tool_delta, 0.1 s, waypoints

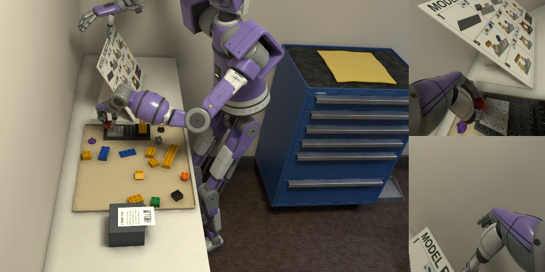R -356 784 1610, -35 92 -19, -82 -39 -42, 96, tips 15 -12 123, 21 106 124, 4 106 125, -13 107 122. L -277 1074 1392, -1 100 0, 77 0 -64, 25, tips 15 -28 124, 23 -68 125, 7 -67 125, -10 -42 57. Base. Camera 1990, 7 62 78, 99 -11 0

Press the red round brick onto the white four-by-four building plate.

R500500500502499500500t500500500r500500500 L507507498499501509485t501486496i499505499m500507498r500501500 B500500500
